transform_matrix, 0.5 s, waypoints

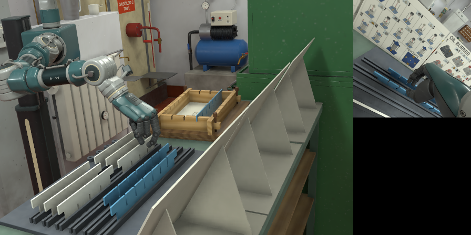R 512 -627 126, 2 2 -100, 94 -35 1, 12, tips 15 33 124, 23 60 125, 6 60 125, -10 40 66, -21 39 60. Base. Camera 719 -1637 551, -11 94 -34, 99 9 -7
matrix: 0.351 0.936 0.016 0.512 0.936 -0.351 0.020 -0.627 0.024 0.007 -1.000 0.126; gripper: 0.012; thumb: 0.015 0.033 0.124; index: 0.023 0.060 0.125; middle: 0.006 0.060 0.125; ring: -0.010 0.040 0.066; little: -0.021 0.039 0.060
base: 0.000 0.000 0.000

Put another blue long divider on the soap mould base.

matrix: 0.355 0.935 0.004 0.496 0.935 -0.355 0.019 -0.670 0.019 -0.003 -1.000 0.093; middle: 0.006 0.059 0.125; ring: -0.010 0.040 0.065
